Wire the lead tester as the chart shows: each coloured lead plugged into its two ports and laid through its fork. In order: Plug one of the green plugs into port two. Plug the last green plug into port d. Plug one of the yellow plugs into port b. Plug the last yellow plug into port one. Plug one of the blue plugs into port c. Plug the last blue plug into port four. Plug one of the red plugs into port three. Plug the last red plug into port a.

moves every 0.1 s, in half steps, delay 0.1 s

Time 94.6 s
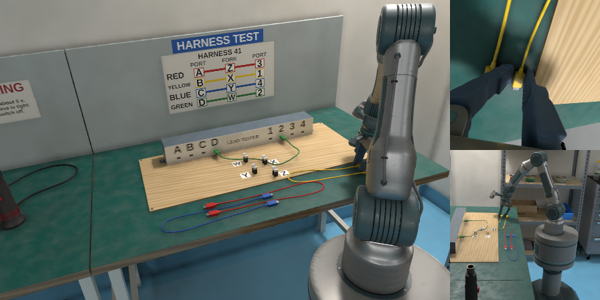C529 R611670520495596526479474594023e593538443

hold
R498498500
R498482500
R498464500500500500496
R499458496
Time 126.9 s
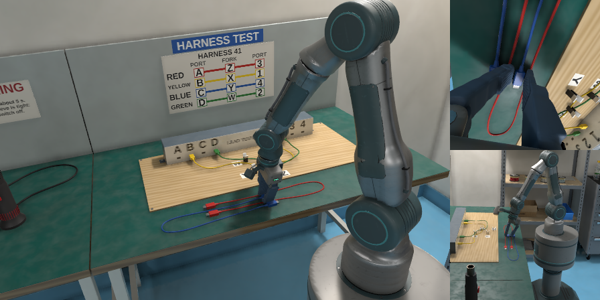C529 R520670481492597525470474592022e562532421

R500510502502502502491
hold
hold
hold
R500502504
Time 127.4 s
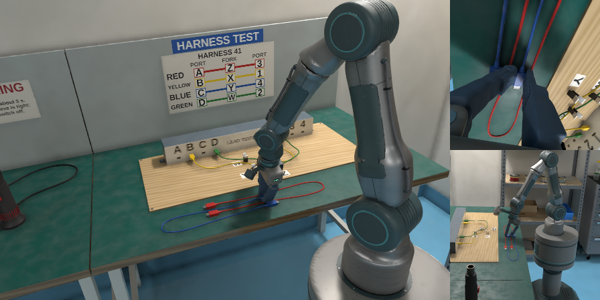C529 R520670481492597524471474592016e562532422

R500486504
R500470504
R500462500
R502466496
R502480498
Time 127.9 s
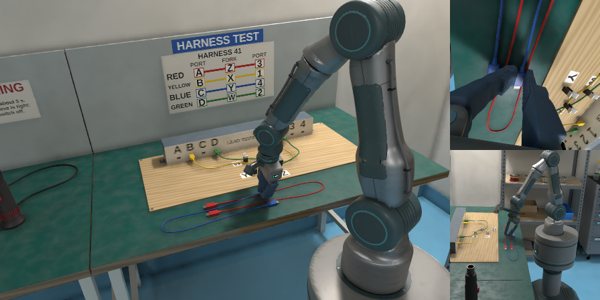C529 R520666482492596525471473592016e565531418

hold
hold
hold
R490466497500492500500
R477434494500486500500
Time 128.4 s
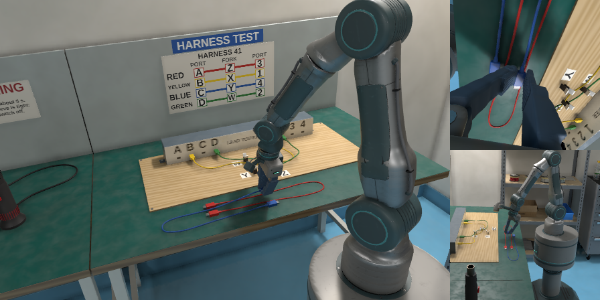C529 R520664482492596525471473592016e566531417

R467402493500478500500
R458392496500472500500
R442394511500460500500
R427412529498448500500
R415452552498436500500
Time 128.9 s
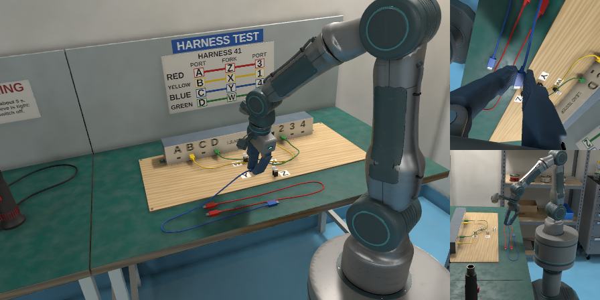C529 R510641482487596524451473583016e573529408

R411492572500428502500
R416526581501426503500
R424544584500430504500
R434558583500434503500
R441566582500436503500
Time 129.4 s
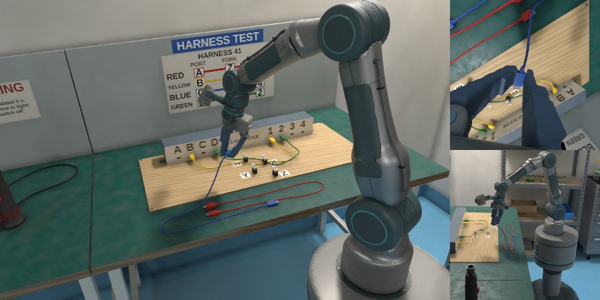C529 R489640500477597510412475540016e558534427

R448572582501440504500
R455574581500444504500
R462564580501450502500
R468548577501456502500
R475530570501466502500
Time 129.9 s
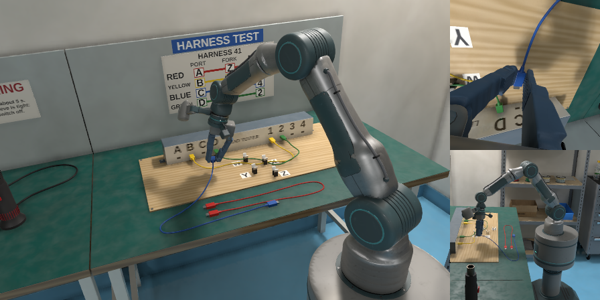C529 R475657521474597496404474490016e541551453

R480518559501474504500
R487512548502484502500
R491512539502492502500
R493512529
R494510523
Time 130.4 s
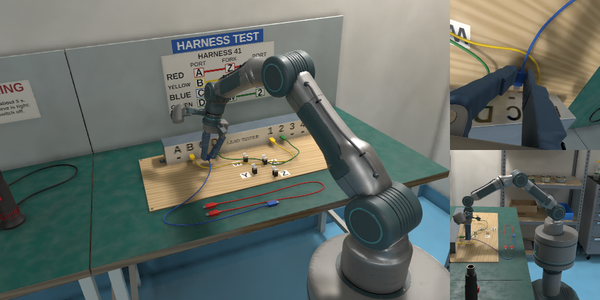C529 R470663536474596491409473470016e535566467

R496504518
R497498516
hold
hold
hold
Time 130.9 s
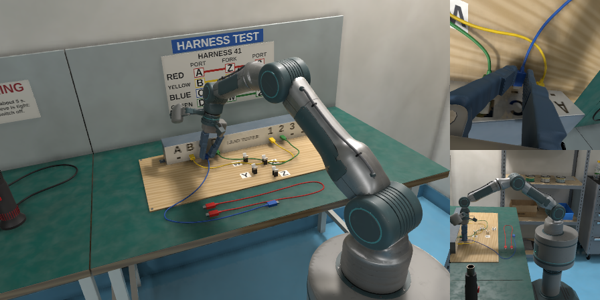C529 R469664541474596491409473470016e534570470

hold
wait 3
R498498504
R497498508502500502500
R497498510
R499496510
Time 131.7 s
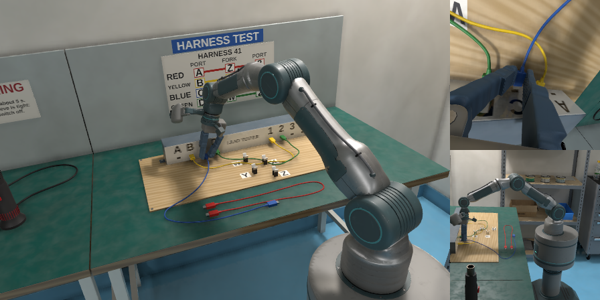C529 R468665541474596492409473470016e533571471

R499496510
R499496512
R498496516
R496498517
R495498515
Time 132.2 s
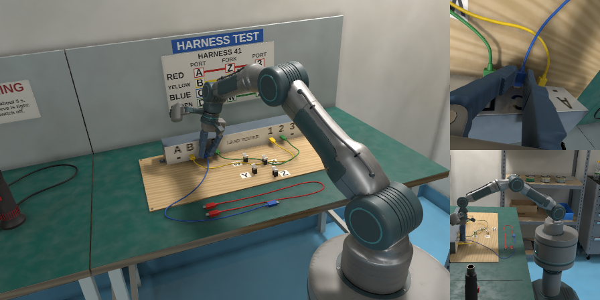C529 R468665544474596491409472470016e533574472

hold
hold
R500498502
R502498498
hold
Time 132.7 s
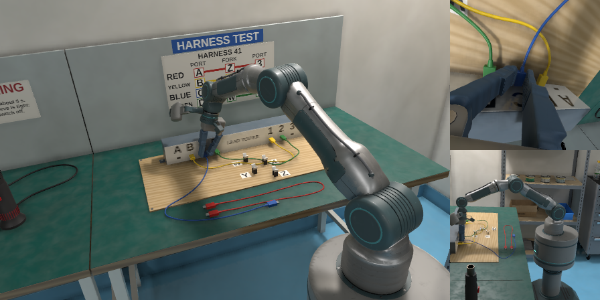C529 R467665545474596492409472470016e532575473

hold
R502498498500500500510
R502498498500500500505
hold
hold
hold
